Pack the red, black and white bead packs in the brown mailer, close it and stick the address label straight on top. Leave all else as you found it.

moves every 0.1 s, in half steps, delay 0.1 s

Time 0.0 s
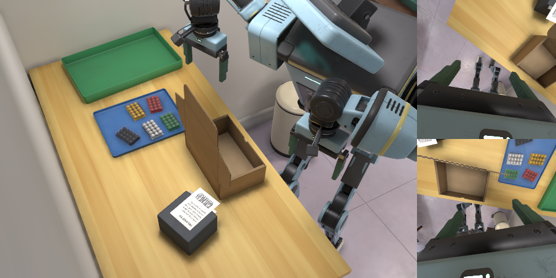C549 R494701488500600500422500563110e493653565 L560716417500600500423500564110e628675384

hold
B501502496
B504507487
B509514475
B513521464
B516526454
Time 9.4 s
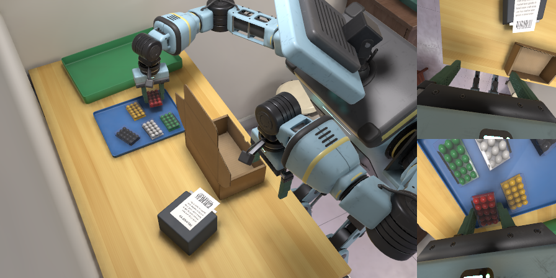C549 R451761525500600500404500472045e508713578 L532716408500600500454500589110e582675350

R553452484500534500500
R560462475500536497500
R565466466500538497500
R569470459500538497500
R570472455501538498500
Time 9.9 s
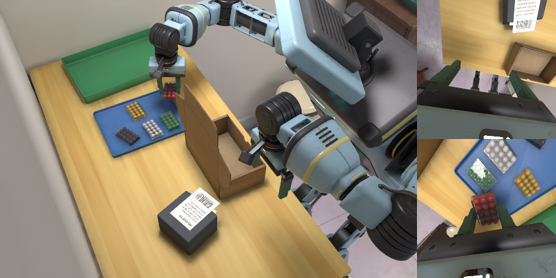C549 R468750518499600500400499507045e510710582 L532716408500600500454500589110e582675350

R571476450501536498500
R569480446498536499500e488488487
R568482442498538499500
R566486441500538497500
R565490440500536497500
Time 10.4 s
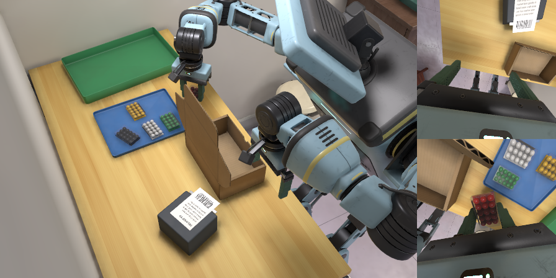C549 R487744504499600500409499542045e506709577 L532716408500600500454500589110e582674350

R559492440501536498500
R553496440501538498500
R546500440500538500500
R539504442500538500500
R532510444498538499500e472494447
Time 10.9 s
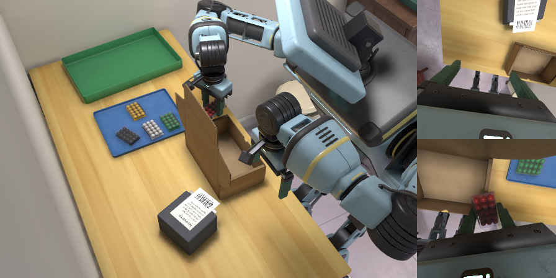C549 R502744486500600501432499573045e496709562 L532716408500600500454500589110e582674350

R524514447498538499500
R514516449500536500500
R506520456500534500500
R502514473500522500500
hold
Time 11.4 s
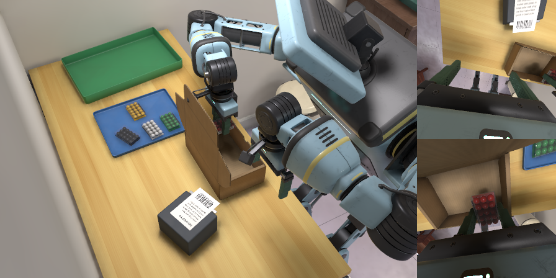C549 R505748475500600501454499589045e491709550 L532716408500600500454500589110e582674350

hold
hold
hold
hold
R500526494
R499554489
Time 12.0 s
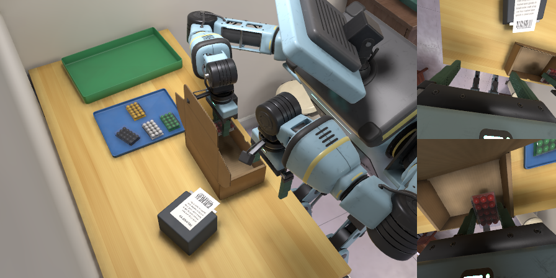C549 R505750475500600500454500589045e491710550 L532716408500600500454500589110e582674350

R499568492
R500568497
R502566501
R500558500
R500540500
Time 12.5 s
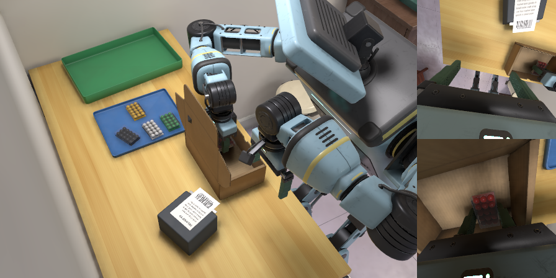C549 R505768474500600500454500589045e492720550 L532716408500600500454500589110e582674350

R500520500500500500513
hold
R500502500
hold
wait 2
R500454500e494472498
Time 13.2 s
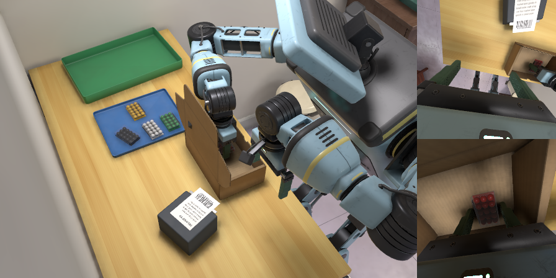C549 R505771474500600500454500589058e492721550 L532716408500600500454500589110e582674350

R499410502500500500503e492450501
R494402516499498502500
R484418537499496502505
R471446565497494500500
R458472583496492502507
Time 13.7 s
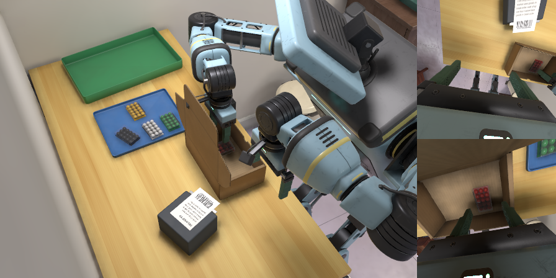C549 R503750480499600499452500588066e495710559 L532716408500600500454500589110e582675350

R448486589496492505500
R442492587496490505507
R434496580496490505500
R425500573496488505508
R417504563498488506500
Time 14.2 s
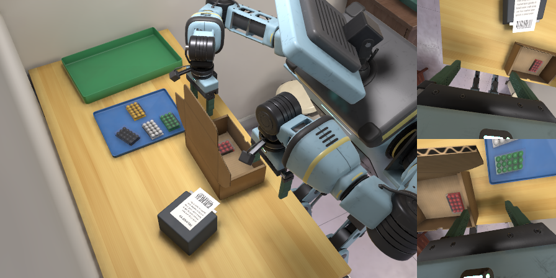C549 R486747503496600495444502583087e509710580 L532716408500600500454500589110e582675350

R409508551496488507509
R401512533496486507500
R396512517495486509500e483498483
R396514493495486509500
R397512473495486509500
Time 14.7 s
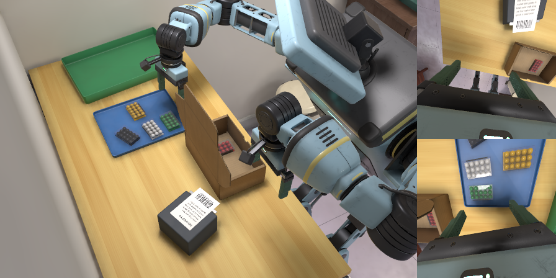C549 R460750512492599490434502575097e508710579 L532716408500600500454500589110e582675350

R404510452496486507500
R411506435498488509500
R420502421498490509500
R430498422496490507500e454500416
R459498449e475494450
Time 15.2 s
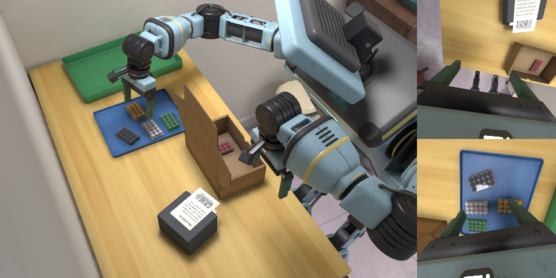C549 R436752497488598485426501567097e494712558 L532716408500600500454500589110e582675350

R487498478
hold
hold
hold
hold
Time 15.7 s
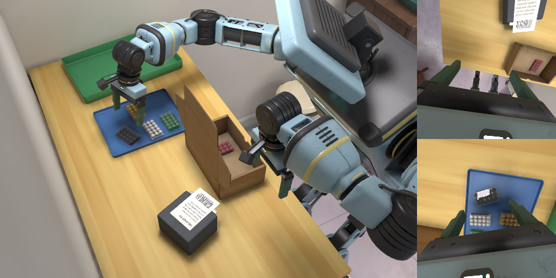C549 R433751492486598484425500566097e493712556 L532716408500600500454500589110e582675350

R491526489500494500496
R480552480500488500495
R480562480500490500500
R486558486502494501500
R494552492
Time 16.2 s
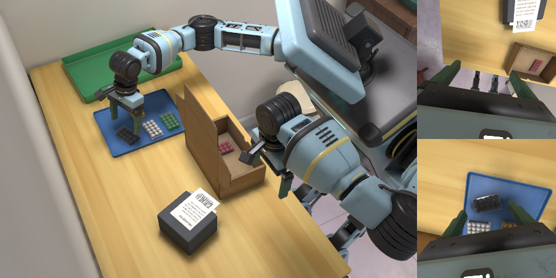C549 R429762489488598484420500561092e492717551 L532716408500600500454500589110e582675350

R498542496499498502500
R498528499
R497514500
R498504499
hold
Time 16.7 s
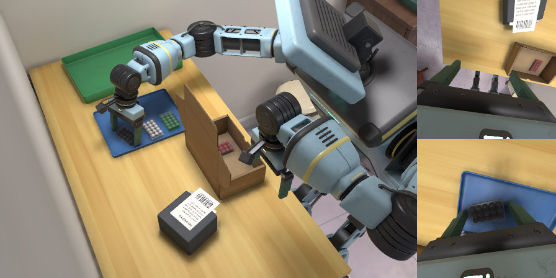C549 R428770488487598483420500559092e492719550 L532716408500600500454500589110e582675350

R500500500500500500474
hold
hold
hold
hold
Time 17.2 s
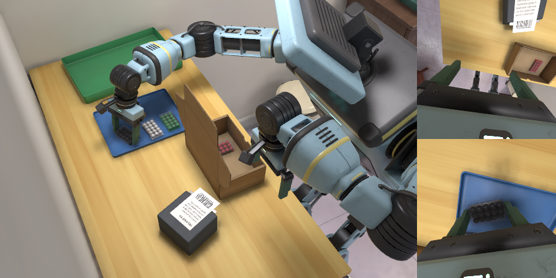C549 R428770488487598483420500559075e492719550 L532716408500600500454500589110e582675350

hold
R505462504
R514430514500498500500
R537432537501492498500e518466550
R560454556501486498500
R576466562501482498500
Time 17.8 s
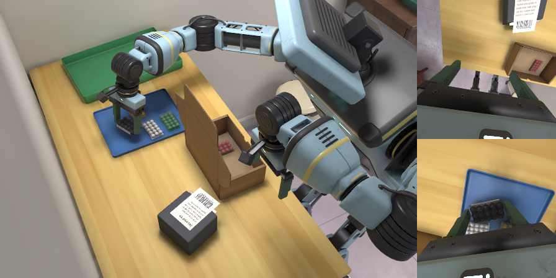C549 R434758493488598483417499556075e496714561 L532716408500600500454500589110e582675350

R590474555503478497500
R598476542503474497500
R602476529503470497500
R605476516501468498500
R608478503501468498500
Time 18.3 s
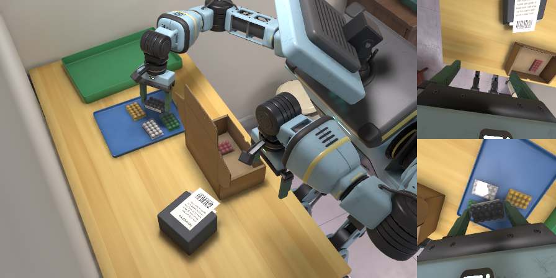C549 R459751506492598483406499535075e508711579 L532716408500600500454500589110e582675350

R608480487501468496500
R606482475501468496500
R601484462500466497500e500490500
R597486451500466497500e486488486
R592490439500466497500
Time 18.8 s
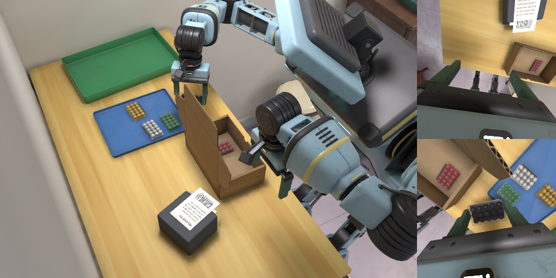C549 R487745501498598482400499506075e511709582 L532716408501600500454500589110e582675350

R585494431498468499500
R576496420498468499500
R565496414498470499500
R555502408498472499500
R546506403498474499500e444502397
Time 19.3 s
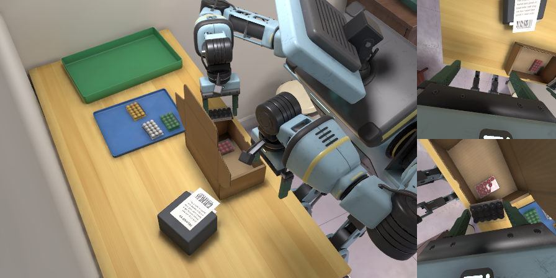C549 R509744480504598482403500476075e496710562 L532716408501600500454500589110e582675350

R534508398498476499500
R523510396497478500500
R513514395497480500500
R502514402497484500500
R499510439497492500500
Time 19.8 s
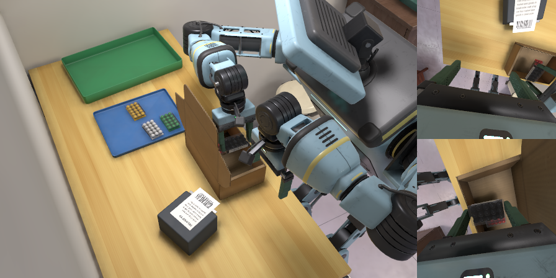C549 R516747452509598482410500456075e487712531 L532716408500600500454500589110e582675350

R498504480497498500500
hold
hold
hold
hold
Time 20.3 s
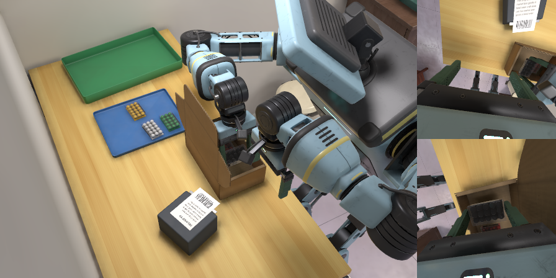C549 R516747447509598481411499454075e487712529 L532716408500600500454500589110e582675350

R499530502
R500560503e502526513
R499570504
R497568503
R500562503
